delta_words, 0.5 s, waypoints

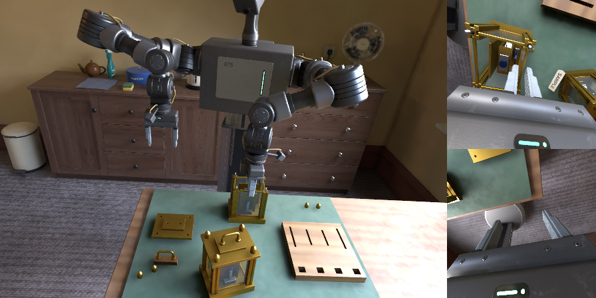R -183 527 934, 0 100 0, -100 0 0, 80. L 136 616 799, 0 100 -1, 1 -1 -100, 14. Base. Camera 765, 3 50 87, 100 -7 0

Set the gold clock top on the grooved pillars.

R away 1 L right 86 up 71 away 15 tipaway 1 B500500500
